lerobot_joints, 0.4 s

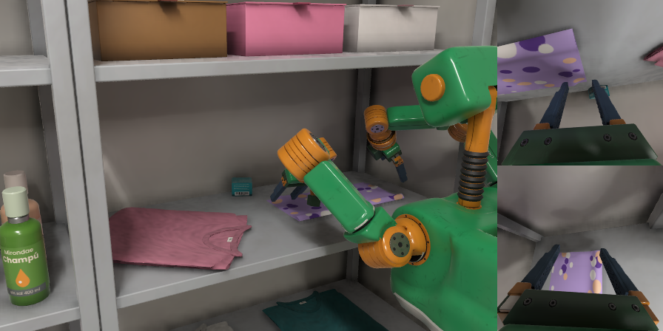R joints 141 4 -118 78 102 -108 -27, 418 -159 90, 35 -64 -68, -89 0 -46, 80. L joints -27 146 41 113 87 -46 69, 483 145 36, 73 -4 -68, 10 99 4, 47. Torso joints 671. Camera -501 742 453, 86 -43 -28, -45 -89 -1
{"right_j1.pos": 141.1, "right_j2.pos": 4.5, "right_j3.pos": -117.9, "right_j4.pos": 77.8, "right_j5.pos": 102.1, "right_j6.pos": -107.5, "right_j7.pos": -27.4, "right_grip.pos": 100, "left_j1.pos": -27.5, "left_j2.pos": 145.7, "left_j3.pos": 41.0, "left_j4.pos": 113.1, "left_j5.pos": 87.2, "left_j6.pos": -45.9, "left_j7.pos": 68.6, "left_grip.pos": 58, "t1.pos": 671.5}

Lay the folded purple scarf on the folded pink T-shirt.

{"right_j1.pos": 142.8, "right_j2.pos": 4.2, "right_j3.pos": -119.2, "right_j4.pos": 79.5, "right_j5.pos": 105.1, "right_j6.pos": -107.3, "right_j7.pos": -26.8, "right_grip.pos": 100, "left_j1.pos": -31.3, "left_j2.pos": 146.4, "left_j3.pos": 46.3, "left_j4.pos": 112.7, "left_j5.pos": 86.2, "left_j6.pos": -52.7, "left_j7.pos": 77.1, "left_grip.pos": 58, "t1.pos": 671.8}
